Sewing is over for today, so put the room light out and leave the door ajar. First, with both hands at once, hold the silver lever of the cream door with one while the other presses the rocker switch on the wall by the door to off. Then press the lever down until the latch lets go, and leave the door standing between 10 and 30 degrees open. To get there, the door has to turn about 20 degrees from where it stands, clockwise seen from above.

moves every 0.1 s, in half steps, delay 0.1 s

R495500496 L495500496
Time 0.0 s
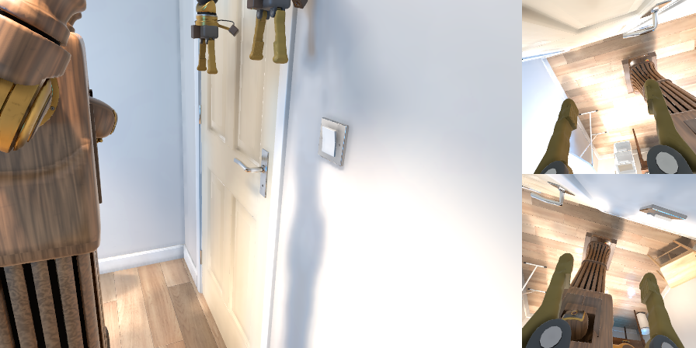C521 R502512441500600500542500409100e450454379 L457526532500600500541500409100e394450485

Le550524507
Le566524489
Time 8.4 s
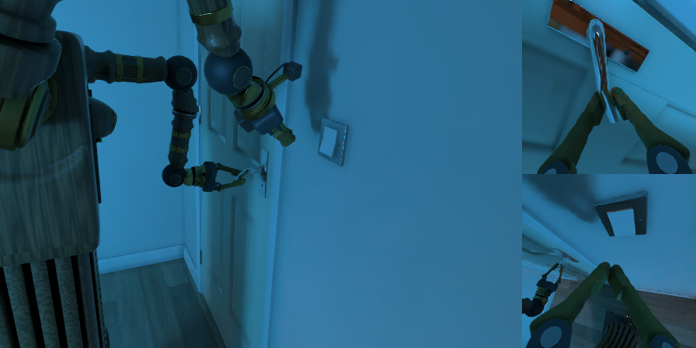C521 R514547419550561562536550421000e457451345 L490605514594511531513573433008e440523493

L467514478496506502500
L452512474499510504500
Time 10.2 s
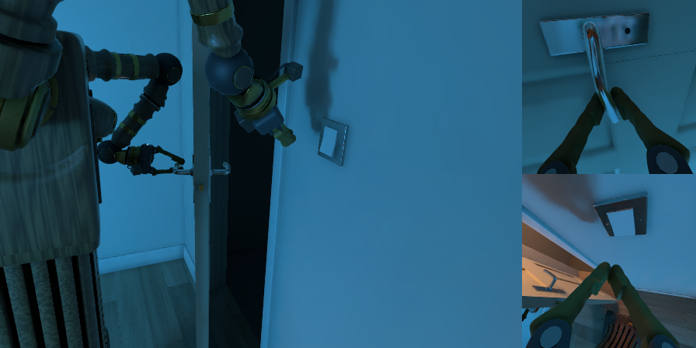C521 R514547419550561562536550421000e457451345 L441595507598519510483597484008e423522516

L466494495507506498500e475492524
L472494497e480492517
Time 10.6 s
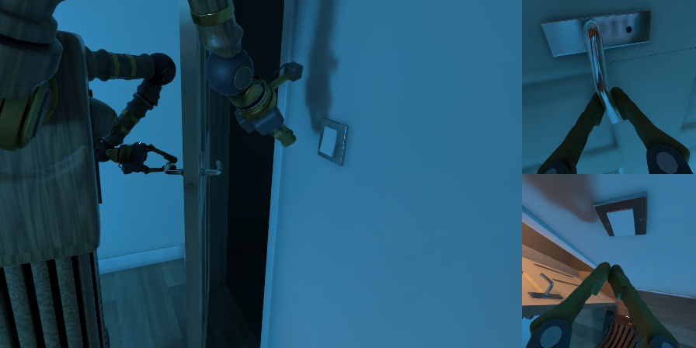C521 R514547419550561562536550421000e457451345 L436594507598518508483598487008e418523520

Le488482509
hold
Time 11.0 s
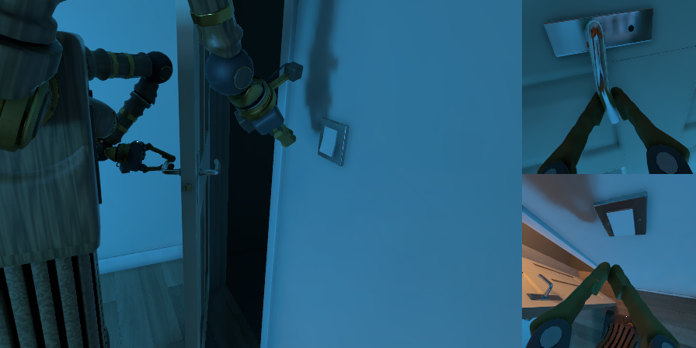C521 R514547419550561562536550421000e457451345 L436593507598518507483598488007e416522522

R496498499500500500540 L492502497498502499540e494486505
R496498499500500500540 L488500496499500502540e486482509
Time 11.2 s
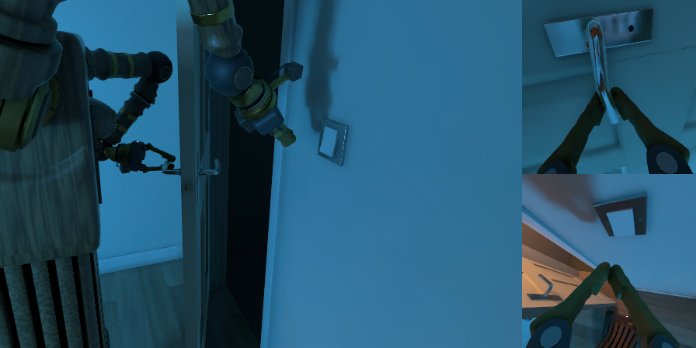C521 R514547419550561562536550421005e457451345 L436593507598518507483598488009e415522522

R496498499500500500540e529516514 L475496497499500502540e474478518
R496498499500498500540e531516515 L460492498499500504540e462472524
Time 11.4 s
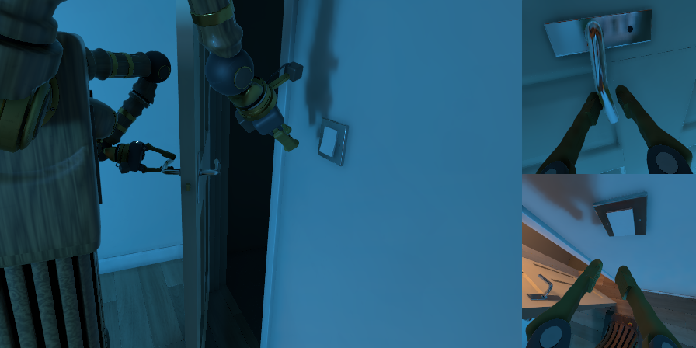C521 R514547419550561562536550421043e457452345 L434593507598518508483598487042e413521524

R497498498501498498540e533514517 L440486500500502510540e446460532
R496500499500500500538e532518514 L428480504499502514538e432446535
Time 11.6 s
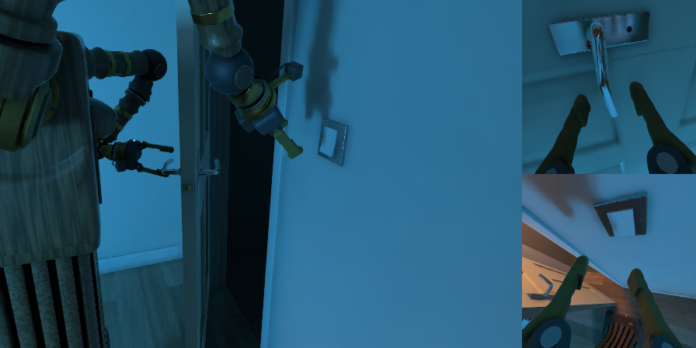C521 R514547419549561562536550422075e457451346 L430592507598520508481597487077e408520527

Re531518513 L423474510499502514500e426432533
L431472513499500514500e431424523
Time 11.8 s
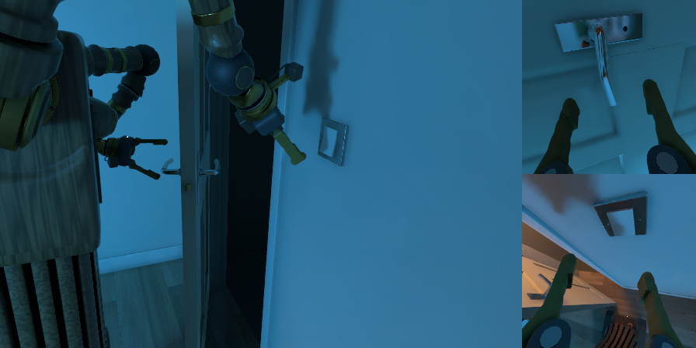C521 R514547419549561562536550421100e457451346 L424590508597525507476596487100e401515531

L445476514499500512500e450434510
L462480512e476442502
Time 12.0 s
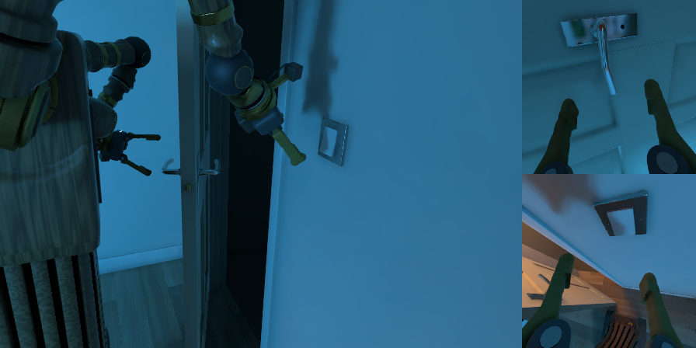C521 R514547419549561562536550421100e457451346 L419587509595529507472595487100e394510533

L478488506499502504500e496458495
hold
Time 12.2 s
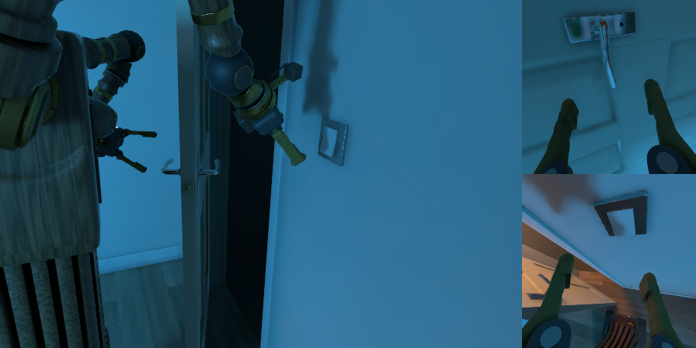C521 R514547419549561562536550421100e457451346 L417586510595531507471595486100e392507533

hold
L496500499
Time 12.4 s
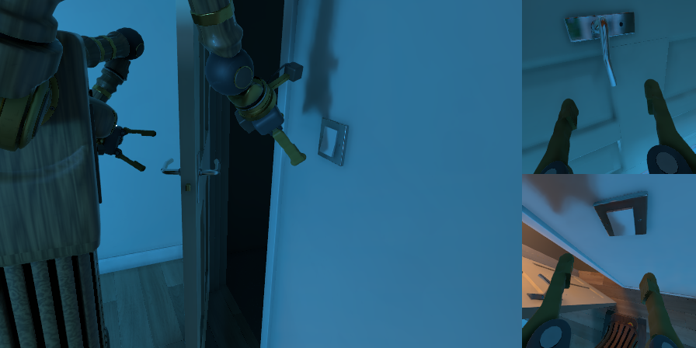C521 R514547419549561562536550421100e457451346 L417586510595531507470594487100e391507533

hold
hold
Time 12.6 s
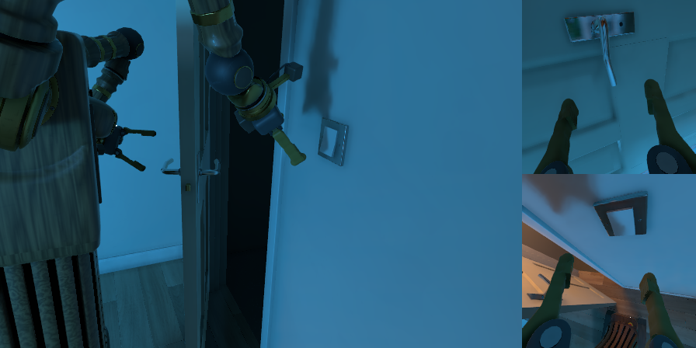C521 R514547419549561562536550421100e457451346 L417586510595531507470594487100e391507533

hold
hold
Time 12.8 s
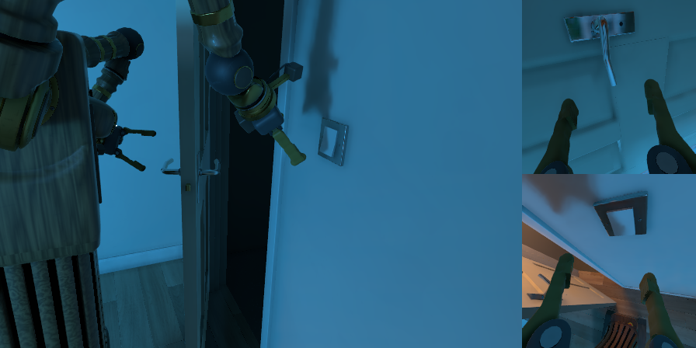C521 R514547419549561562536550421100e457451346 L416586510595531507470594487100e391507533

L495502496
hold
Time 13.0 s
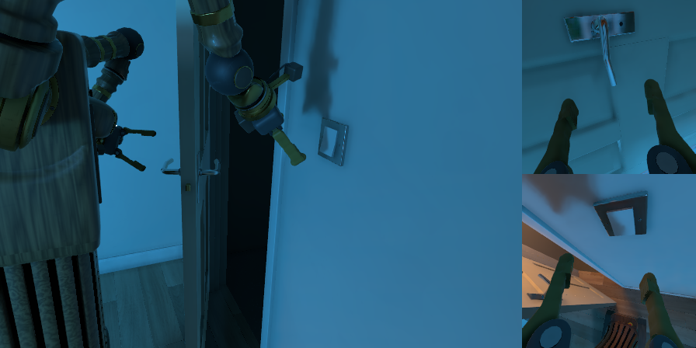C521 R514547419549561562536550421100e457451346 L416586510595531507470594487100e391507533

hold
hold
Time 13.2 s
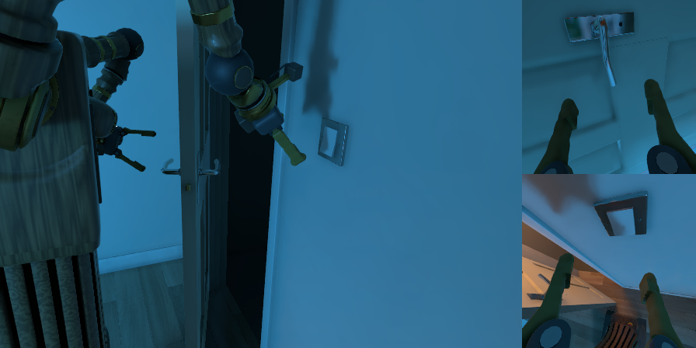C521 R514547419549561562536550421100e457451346 L416586510595531507470594487100e391507533

hold
hold
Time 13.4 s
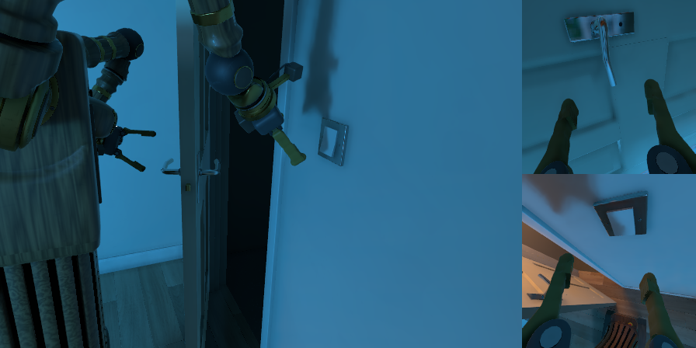C521 R514547419549561562536550421100e457451346 L416586510595531507470594487100e391507533

hold
hold
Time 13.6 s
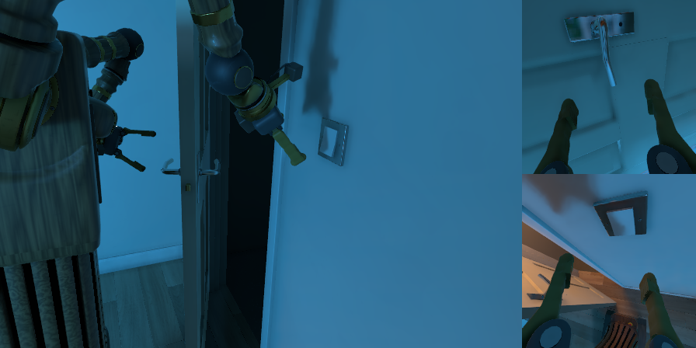C521 R514547419549561562536550421100e457451346 L416586510595531507470594487100e391507533

hold
hold
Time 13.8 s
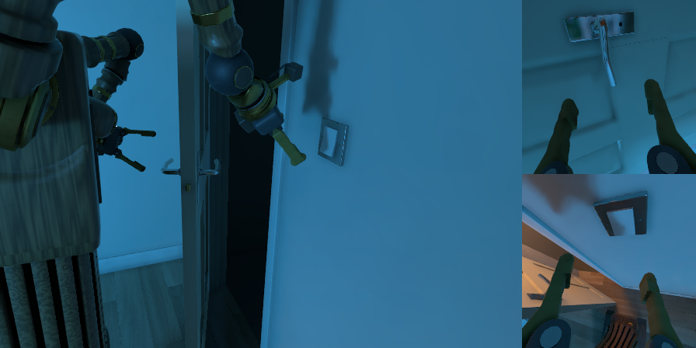C521 R514547419549561562536550421100e457451346 L416586510595531507470594487100e391507533

hold
hold
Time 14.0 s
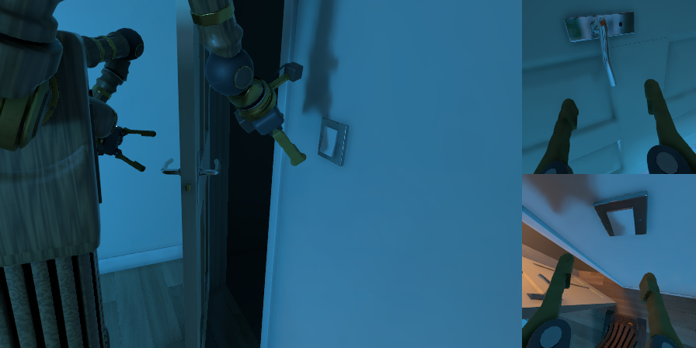C521 R514547419549561562536550421100e457451346 L416586510595531507470594487100e391507533

hold
hold
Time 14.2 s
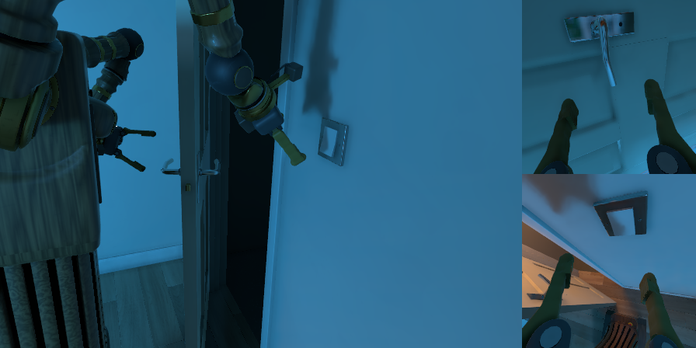C521 R514547419549561562536550421100e457451346 L416586510595531507470594487100e391507533

hold
hold
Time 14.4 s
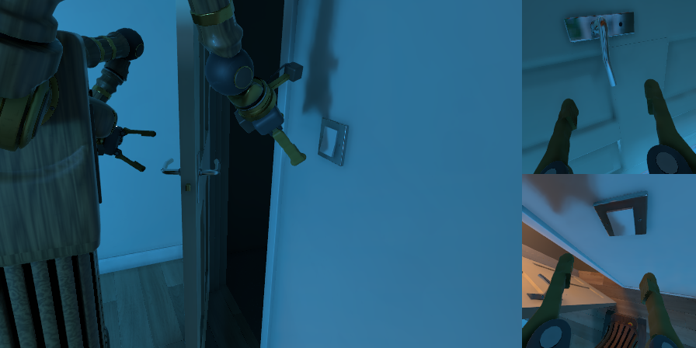C521 R514547419549561562536550421100e457451346 L416586510595531507470594487100e391507533

done
